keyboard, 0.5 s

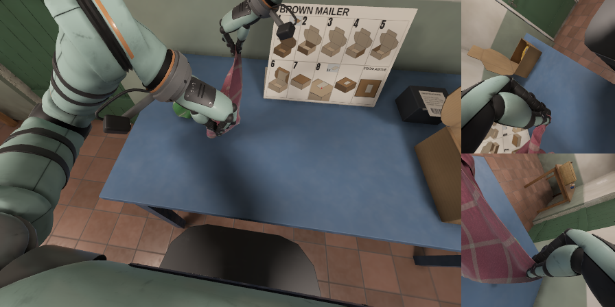R 8 281 444, 4 95 29, -99 0 14, 0, tips 11 35 106, 17 43 106, 2 42 107. L -26 281 208, 4 98 20, -99 1 14, 0, tips 11 -34 105, 18 -40 105, 3 -41 107. Base. Head 9 54. Camera 562, -1 87 49, 100 2 0

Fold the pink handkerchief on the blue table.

R> w1
